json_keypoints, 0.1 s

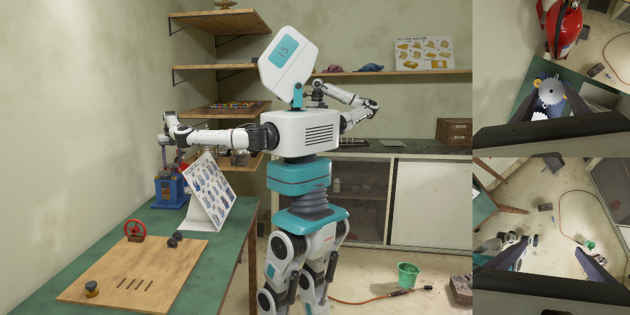R 300 -400 339, 0 0 -100, 0 -100 0, 128. L 646 332 204, 20 -6 -98, -28 -96 0, 66. Base. Camera -958 1050 659, 79 -56 -24, -58 -81 -2
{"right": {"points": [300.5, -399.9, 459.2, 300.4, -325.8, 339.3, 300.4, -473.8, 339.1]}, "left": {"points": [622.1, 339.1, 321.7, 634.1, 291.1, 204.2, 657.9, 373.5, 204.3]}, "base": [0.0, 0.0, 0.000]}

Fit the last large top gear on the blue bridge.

{"right": {"points": [299.8, -400.2, 459.4, 299.7, -326.0, 339.5, 299.8, -474.0, 339.3]}, "left": {"points": [622.3, 338.4, 316.8, 635.8, 295.0, 199.4, 656.9, 367.7, 199.4]}}
